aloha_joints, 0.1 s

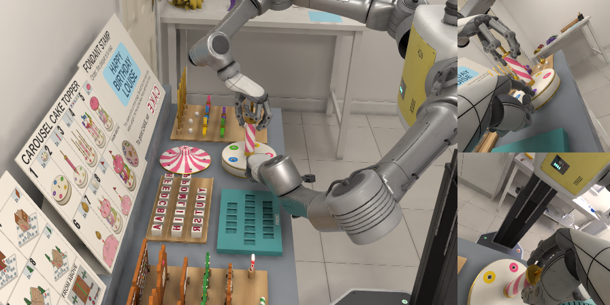R joints 91 42 -100 82 -42 81 60, 522 -70 1037, 0 1 -100, -95 30 0, 35, tips 14 25 134, 26 76 135, 7 76 136, -11 43 71. L joints 56 62 -95 118 -7 -5 67, 494 61 916, 11 -35 -93, -29 89 -36, 0, tips 27 -85 102, 31 -119 130, 5 -44 70, -10 -41 63. Torso joints 786. Base. Camera 559 1314 1768, 1 -86 -51, -100 -3 3
[0.977, 1.075, -1.659, 2.059, -0.115, -0.089, 1.172, 0.00, 0.027, -0.085, 0.102, 0.031, -0.119, 0.130, 0.005, -0.044, 0.070, -0.010, -0.041, 0.063, 1.590, 0.737, -1.753, 1.426, -0.735, 1.420, 1.054, 0.34, 0.014, 0.025, 0.134, 0.026, 0.076, 0.135, 0.007, 0.076, 0.136, -0.011, 0.043, 0.071, 0.786, 0.000, 0.000, 0.000]

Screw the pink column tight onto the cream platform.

[1.000, 1.070, -1.686, 2.061, -0.109, -0.106, 1.176, 0.00, 0.027, -0.085, 0.102, 0.031, -0.112, 0.132, 0.005, -0.043, 0.070, -0.010, -0.041, 0.063, 1.627, 0.671, -1.779, 1.379, -0.774, 1.533, 0.882, 0.34, 0.015, 0.025, 0.134, 0.026, 0.076, 0.135, 0.007, 0.076, 0.136, -0.011, 0.043, 0.070, 0.786, 0.000, 0.000, 0.000]
